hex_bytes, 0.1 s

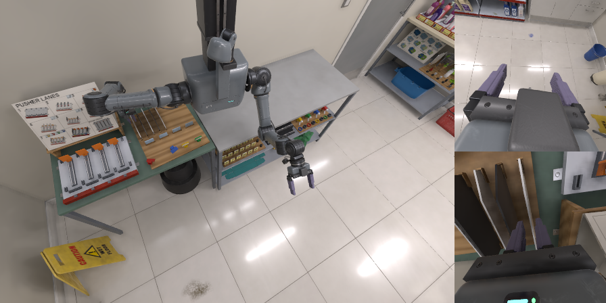R -607 1123 877, 0 100 -1, -86 0 -52, 24. L 404 929 333, 26 62 -74, -94 0 -34, 94. Base. Camera 2075, 4 87 50, 100 -4 0

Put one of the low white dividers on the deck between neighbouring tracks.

7FF802806800800800BF1800800800800800800000800800800
